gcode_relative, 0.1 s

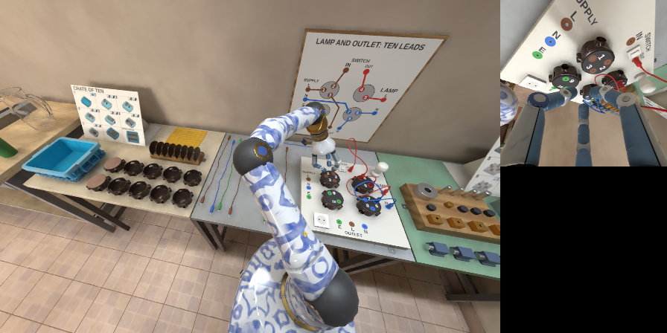R 506 -70 166, -19 -49 -85, 40 -83 39, 24, tips 0 -20 147, 17 10 146, -18 10 147. Base. Head 12 52. Camera 14 166 717, 61 12 -78, 20 -98 0

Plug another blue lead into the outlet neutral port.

G91 G1 X-9.6 Y26.1 Z-5.0 A3.0 B3.3 C3.3 S23.8
